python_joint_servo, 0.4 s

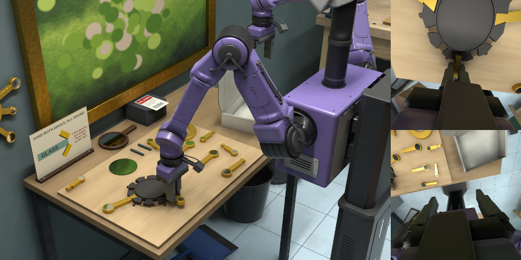R joints 156 31 65 109 0 -109 99, 350 -80 333, 0 0 -100, 0 -100 0, 94. L joints 160 11 -22 132 3 -29 -12, 352 375 43, 0 0 -100, 3 -100 0, 15. Torso joints 651. Base. Camera -486 1319 1035, 53 -67 -52, -78 -62 -1
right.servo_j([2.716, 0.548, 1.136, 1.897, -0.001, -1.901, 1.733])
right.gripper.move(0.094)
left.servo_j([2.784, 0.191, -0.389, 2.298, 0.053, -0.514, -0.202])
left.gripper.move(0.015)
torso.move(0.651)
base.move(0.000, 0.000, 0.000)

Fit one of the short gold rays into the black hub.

left.servo_j([2.734, 0.207, -0.382, 2.288, 0.043, -0.466, -0.209])
left.gripper.move(0.000)
